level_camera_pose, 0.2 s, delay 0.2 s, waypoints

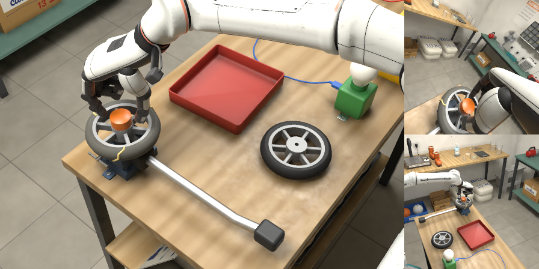R -177 725 682, 1 100 0, -98 1 22, 37, tips 21 26 177, 22 107 178, 9 62 105, -14 57 94, -30 56 85. Camera 878, -1 76 65, 100 1 0
R456681421501600500402501522037t500500500i500500500m500500500r500500500l500500500

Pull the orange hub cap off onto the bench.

R456683420501600500403500523037t500502500i500499500m500500501r500499500l500499500
